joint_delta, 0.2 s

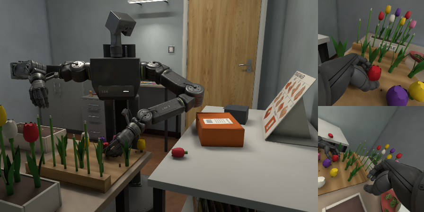R joints 52 91 -45 136 74 -45 40, 439 -248 198, 19 24 -95, 93 27 26, 18, tips 13 24 104, 18 54 105, 3 55 106, -10 55 102, -23 57 92. L joints 65 44 -92 106 17 -24 123, 537 10 39, 4 -81 -58, -100 -3 -2, 31, tips 13 -18 104, 18 -61 105, 3 -60 105, -10 -55 102, -23 -57 92. Torso joints 597. Base. Camera 1402 179 413, -97 4 -23, 4 100 0

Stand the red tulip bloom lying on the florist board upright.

Rt500500500i500500500m500500500l500500500 L499499500499500500500502t500501500i500499500m500498500r500499500l500498500 B500500500
